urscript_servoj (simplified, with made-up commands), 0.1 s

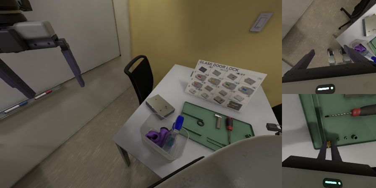R joints 62 125 -116 97 -73 40 -61, 40 -647 33, 1 0 -100, 34 -94 0, 17. L joints 128 25 -105 83 -57 97 -125, 465 121 407, 0 0 -100, 0 -100 0, 128. Torso joints 372. Base. Head -23 43. Camera 146 -32 596, 67 -29 -68, -39 -92 0
right: servoj([1.0749, 2.1901, -2.0264, 1.6908, -1.2715, 0.6994, -1.0572])
right: rq_move(220)
left: servoj([2.2292, 0.4383, -1.8282, 1.4443, -0.9914, 1.6893, -2.1773])
left: rq_move(0)
set_torso([0.372])
set_base([0.000, 0.000, 0.0000])
set_head([-0.4009, 0.7498])

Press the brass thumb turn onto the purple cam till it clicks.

right: servoj([1.0757, 2.1895, -2.0277, 1.6889, -1.2711, 0.6985, -1.0585])
right: rq_move(254)
